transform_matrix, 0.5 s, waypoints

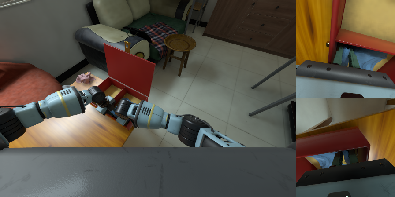R 437 145 588, 12 15 -98, -86 51 -3, 19. L 486 243 585, -5 -13 -99, 86 -51 2, 19. Base. Head 0 58. Camera 207 0 1218, 53 0 -85, 0 -100 0
right matrix: -0.497 -0.859 0.122 0.437 -0.847 0.511 0.150 0.145 -0.191 -0.028 -0.981 0.588; gripper: 0.019
left matrix: 0.510 0.859 -0.053 0.486 0.849 -0.512 -0.127 0.243 -0.136 0.020 -0.990 0.585; gripper: 0.019
base: 0.000 0.000 0.000
head: -0.001 1.014

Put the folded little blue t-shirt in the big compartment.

right matrix: -0.498 -0.859 0.119 0.440 -0.846 0.512 0.152 0.142 -0.192 -0.025 -0.981 0.591; gripper: 0.024
left matrix: 0.510 0.859 -0.055 0.491 0.849 -0.512 -0.126 0.241 -0.136 0.018 -0.990 0.588; gripper: 0.024
